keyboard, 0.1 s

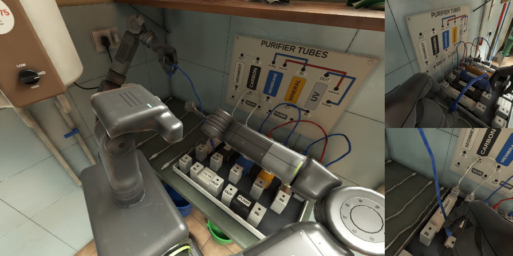R 56 464 481, -29 94 20, 56 0 83, 30, tips 15 24 124, 23 69 126, 6 69 125, -10 41 66, -21 39 60. L -95 289 715, 14 82 -55, -97 0 -25, 3, tips 16 -34 124, 16 -59 125, 7 -45 63, -10 -43 55, -22 -42 50. Base. Camera 1569, 0 65 76, 100 0 0

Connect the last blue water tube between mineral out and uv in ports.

L> r2 s4 q1 x3
